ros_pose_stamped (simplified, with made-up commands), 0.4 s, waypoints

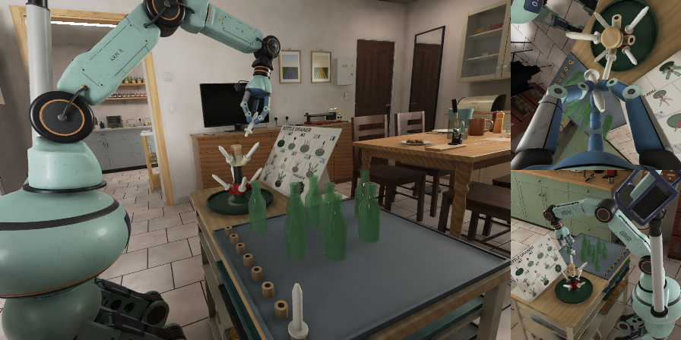R 479 -75 314, -35 -3 -94, 93 -10 -35, 8, tips 0 -11 146, 10 5 146, -12 7 146. Base. Camera -53 -765 344, 59 77 -23, 78 -62 -6
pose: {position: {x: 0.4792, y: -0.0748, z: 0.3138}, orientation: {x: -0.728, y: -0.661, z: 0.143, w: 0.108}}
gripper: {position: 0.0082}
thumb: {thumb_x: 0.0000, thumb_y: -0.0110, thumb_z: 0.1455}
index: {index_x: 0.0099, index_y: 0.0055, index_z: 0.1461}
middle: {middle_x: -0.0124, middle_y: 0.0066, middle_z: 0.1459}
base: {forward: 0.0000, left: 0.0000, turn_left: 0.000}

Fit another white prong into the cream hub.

pose: {position: {x: 0.5329, y: 0.0001, z: 0.2860}, orientation: {x: -0.795, y: -0.555, z: 0.246, w: 0.014}}
gripper: {position: 0.0000}
thumb: {thumb_x: 0.0000, thumb_y: 0.0034, thumb_z: 0.1382}
index: {index_x: -0.0097, index_y: -0.0052, index_z: 0.1335}
middle: {middle_x: 0.0076, middle_y: -0.0044, middle_z: 0.1330}
base: {forward: 0.0000, left: -0.0001, turn_left: 0.000}
